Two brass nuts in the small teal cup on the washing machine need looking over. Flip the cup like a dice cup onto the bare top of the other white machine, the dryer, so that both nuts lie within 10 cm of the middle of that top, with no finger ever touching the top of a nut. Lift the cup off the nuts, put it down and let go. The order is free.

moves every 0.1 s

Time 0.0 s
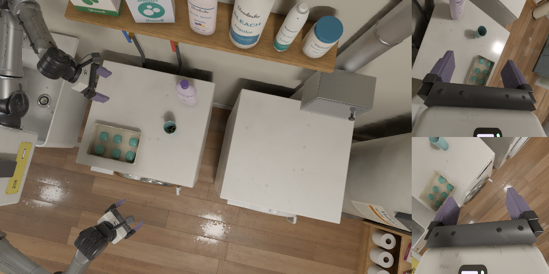C583 R436745213540584535563502422094e370748144 L416728325562577484505476403094e341706398

hold
B496500495
B486500481
B471500463
B458500447
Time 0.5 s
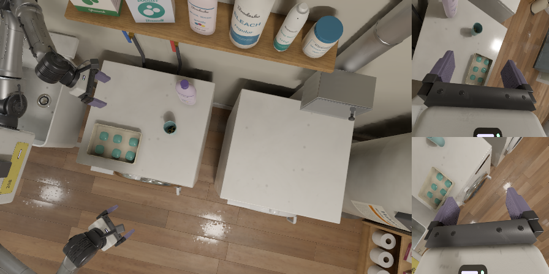C583 R426745204543584532557502418094e359748142 L413728318560577479498476403094e342706397

B450498437
B448495433
B450493436
B457492445
B469493459
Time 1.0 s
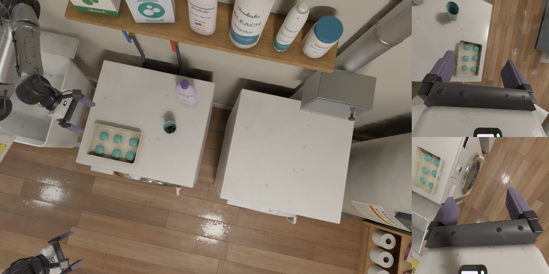C583 R385745182549584522538502408094e306748135 L397728295554577467477476406094e347706388

B483495476
hold
hold
hold
hold
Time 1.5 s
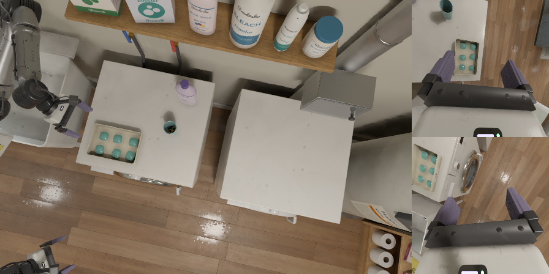C583 R381745179550584521536502407094e297748134 L396728292554577465474476406094e347706385

hold
hold
hold
hold
L501500501
L503501503499499500500
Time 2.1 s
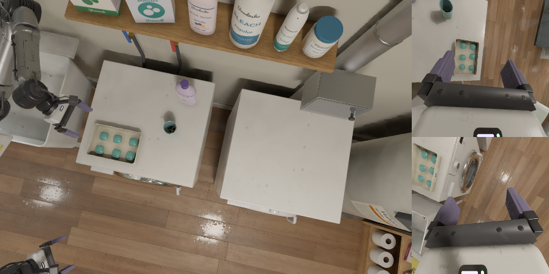C583 R380745179549584521536502407094e297748134 L396728292554577465474476406094e347706385

L506503506499497500500
L509505509499495501500e499506503
L512506512498494501500e498507504
L516508516497492502500e498512506
L518511518497491502500e500516506
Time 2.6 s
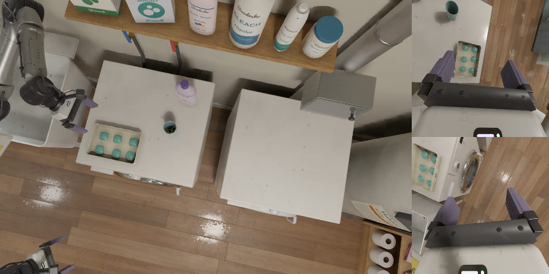C583 R380745179549584521536502407094e297748134 L401730298555577468483472405094e347711387

L520515520497490502500e500518506
L521517521497489502500e501520506
L523521522496488503500e502523506
L523525522497488504500e503524505
L523529521497488504500e504525503
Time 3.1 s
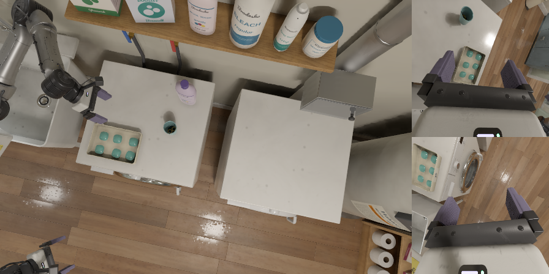C583 R380745179549584521536502407094e297748134 L413740308557578474504466406094e348722391

L523533519498488504500e507529501
L523536516498488504500e509530499
L522540512499488505500e512529496
L521542508500489505500e514530493
L520543504501490504500e516530491
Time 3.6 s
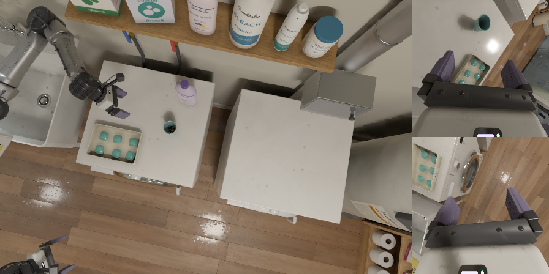C583 R380745179549584521536502407094e297748134 L424760316555582483526464410094e353737389

L518544499502491504500e518530488
L517544494503492504500e519525485
L516541490505494503500e521521482
L515539488506495502500e522517479
L514537485507495501500e522515478
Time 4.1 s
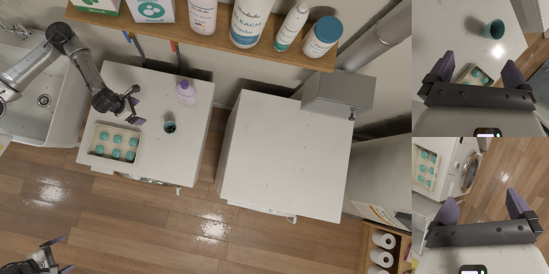C583 R380745179549584521536502407094e297748134 L433780313551586494538471412094e363749381

L513533483508496500500e521512478
L512529481508497498500e522509475
L512524482509498497500e521506475
L512519483510499496500e520503475
L512515483510499495500e518499477
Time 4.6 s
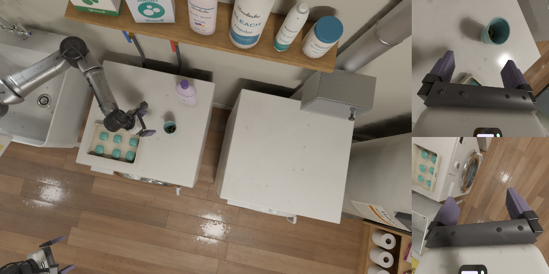C583 R380745179549584521536502407094e297748134 L440796304554584511543484411094e374754369

L511511484509499494500e517497477
L511508486509500494500e515495479
L511505488509500494500e514495479
L511501490509500494500e512492482
L510499491508500493500e510492484
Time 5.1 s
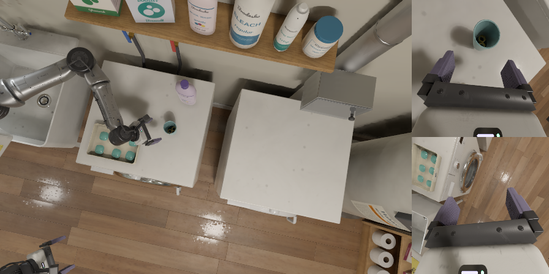C583 R380745179549584521536502407094e297748134 L446799297562574525543494410094e382751357

L509498493507501494500e508492487
L507498494506501495500e507493488
L506498496505500495500e505495491
L505497497503500496500e504497492
L504498498502500498500e502497496
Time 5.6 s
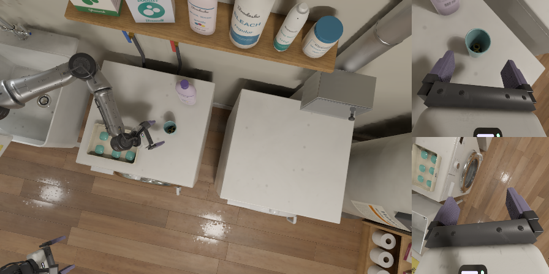C583 R380745179549584521536502407094e297748134 L450798294569565531542499409094e385748352

L502499499501500499500
hold
hold
hold
L505506503
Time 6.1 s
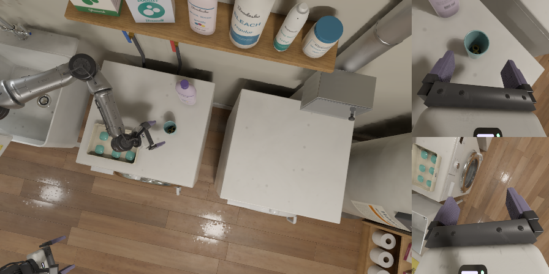C583 R380745179549584521536502407094e297748134 L450798294570564532542500409094e385748351

L511512507
L516518511
L519521512
L520524513
L520523513
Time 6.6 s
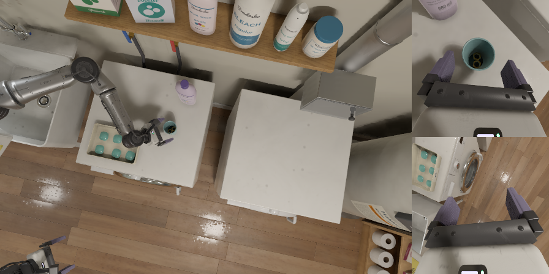C583 R380745179549584521536502407094e297748134 L458807299569564532542500409094e385751350

L516519511
L512514508
L508509505
L506506504
L504503502
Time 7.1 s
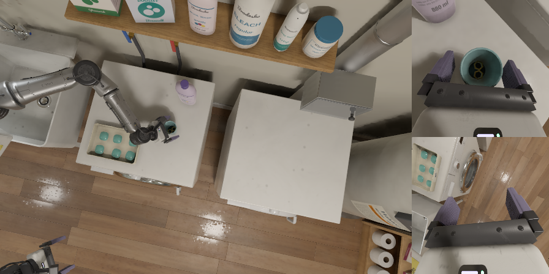C583 R380745179549584521536502407094e297748134 L465815303570564532542500409094e386754348

hold
hold
hold
L500500500500500500492
hold
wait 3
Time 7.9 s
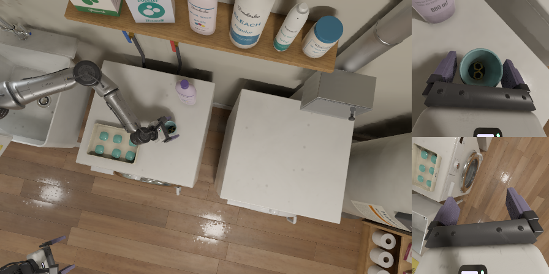C583 R380745179549584521536502407094e297748134 L465815303570564532542500409086e386754348

L500500500500500500492
hold
L500500500500500500492
hold
L500500500500500500492
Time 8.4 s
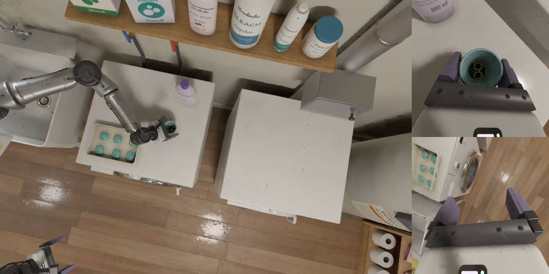C583 R380745179549584521536502407094e297748134 L465815303570564532542500409066e386754348

hold
L500500500500500500492
hold
L500500500500500500492
R498502500505499501500 L500493500
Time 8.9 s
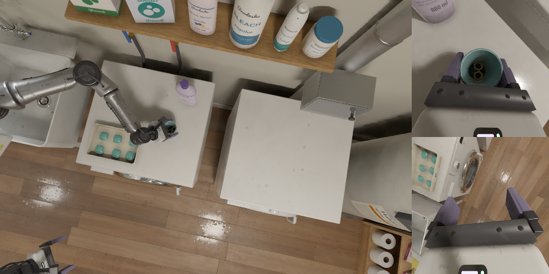C583 R380745179549584521536503407094e297748134 L465815303570564532542500409062e386754348

R495505500513497502500 L500482500
R491509500523496503492 L500469500
R488513501533495504500 L499458500e499482508
R485515501540496506500 L495451493500503500500e499478508
R484514500543497508500 L488449482500507500500
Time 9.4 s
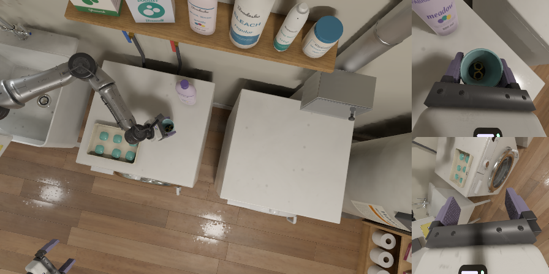C583 R375750179542569559540545420091e290762133 L464798302570564531540500408062e385747352

R484512499543499509492 L479456468500511500500
R485512497542500510494 L471468457500514500500
R486512496541502511500 L466479450501517500500
R486512496541503512500 L464485447500518500500
R486511495541503514500 L464488446500518500500e507493486
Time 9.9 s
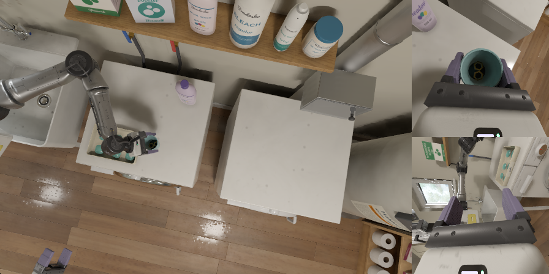C583 R367756177536510593523595481080e278786137 L448781278576564510513500401062e386742351

R487511494541504515500 L464489446500518500500
R488511493540504515500 L464489445500518500500
R487512493540505516500 L463489446500518501500
R488512492539505517500 L462488446500519500500
R488513491539505518500e467536529 L462488447500519500500e508492472
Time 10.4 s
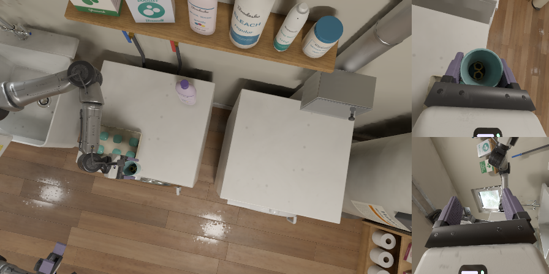C583 R360762173548458577496587549080e263807147 L428775250575564485480501402062e390739340

R489514490538505519500e467533530 L463488446500518500500
R489515490538505519500e465529529 L463488447500518500500
R489516489538506520500e464524527 L462488447500518500500
R489516489538506520500 L462488447499518500500
R490516490534505519500 L462489446500519501500
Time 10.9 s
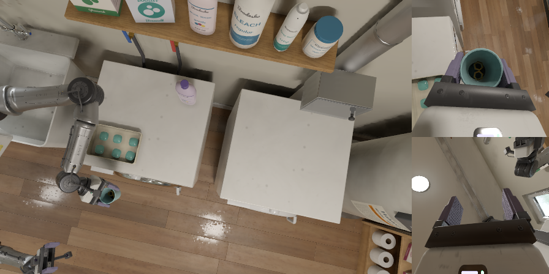C583 R354770168573441534482531593080e245821162 L409769222566564462450500414062e394735322

R491514492528504515500 L462489447500519501500
R493511493521503511500 L462487447500518500500
R496507496514502508500 L462488448499518500500
R498504498508501505500 L462488448499518500500
L461488447500518500500
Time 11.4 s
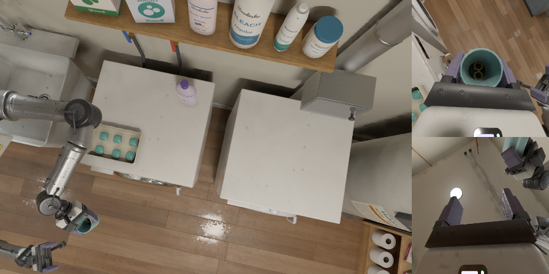C583 R352775165583447515483500598080e236824167 L389763195550564442424500434062e393733301

R500500499501500500500 L461487447500518500500
L461488448500519500500e489491457
R500500500 L464489452499518500500e488491461
L468490458499515500500e488493466
L474491467500512500500e489495472
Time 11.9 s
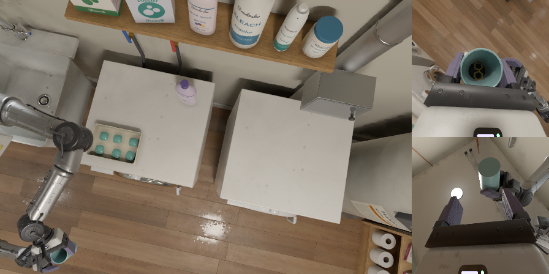C583 R352775165583447515483500598080e236824167 L372758172532564431409500458062e388728280

L481494475500509500500
L489496485500506500500
L495499494
L499499499
hold
hold
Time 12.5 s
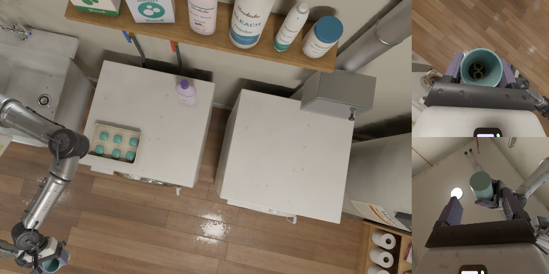C583 R352775165583447515483500598080e236824167 L366756165526565428406501466062e385728273

hold
hold
L501500500
hold
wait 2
B502501501
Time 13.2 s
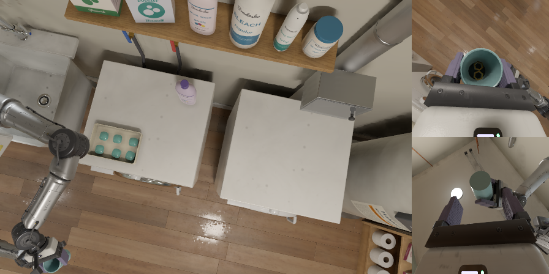C583 R352775165583447515483500598080e236824167 L366756165526565428406501466062e385728273

B506502503
B511504506
B518506509
B524507513
B531509516
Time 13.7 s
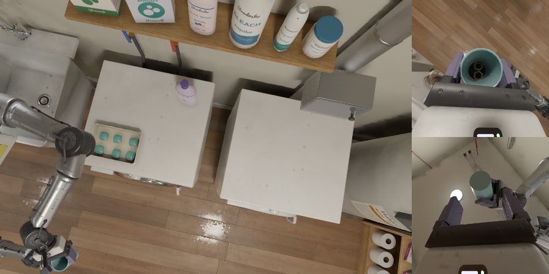C583 R361775166583447517480500598080e245824165 L376756166528565429407500464062e392728275

B536511519
B542512521
B547512524
B553513527
B558514529
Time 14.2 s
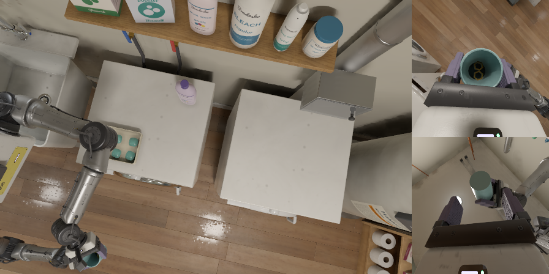C583 R391775169581447523472500596080e276824159 L406756170533565431410500457062e413728280

B562513531
B566512532
B569511534
B572510535
L501500501 B574509536
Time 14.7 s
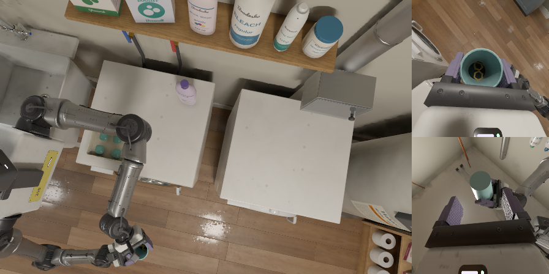C583 R436775174578447533461500592080e323824150 L450756176541565436416500446062e445728287

B575507537
B576504537
B577502537
B576501537
B574499536
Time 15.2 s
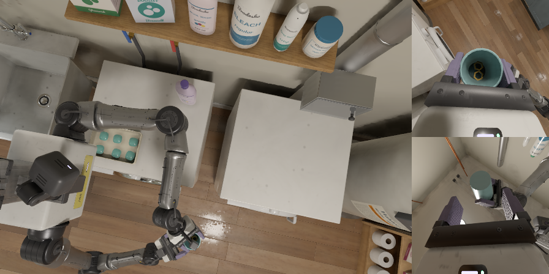C583 R484774181573447543449500586080e375824142 L498756185550564442424500436062e478728294

B572496535
B570495534
B567494533
B562492531
B557491528
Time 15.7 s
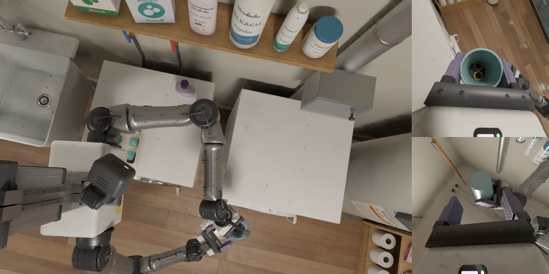C583 R526774189567446551439500579080e422824137 L540756195556565448432501427062e506728300

B553491526
B548491524
B542491522
B536492518
B530493515
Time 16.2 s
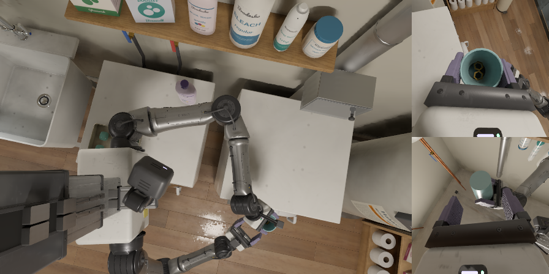C583 R554774194562447557433500574080e454824134 L566756201560565453438500421062e524728303

B524494512
B517495510
B511497506
hold
hold
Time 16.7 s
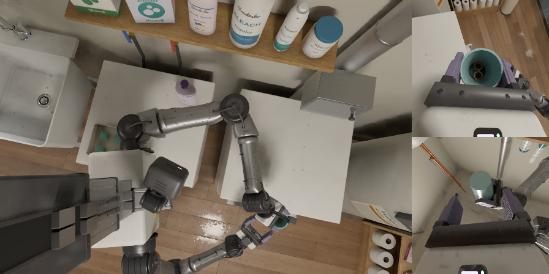C583 R563774196561447559431500572080e465824133 L575756203562565455441501420062e530728304

hold
hold
hold
hold
hold
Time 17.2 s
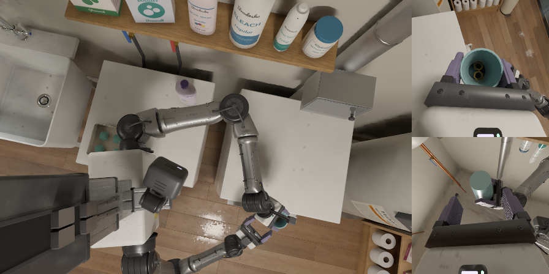C583 R562775196561447559431500572080e465824133 L575756203562565455441501420062e530728304

R506495506
R512489512
R519483519
R521481522
R519483519
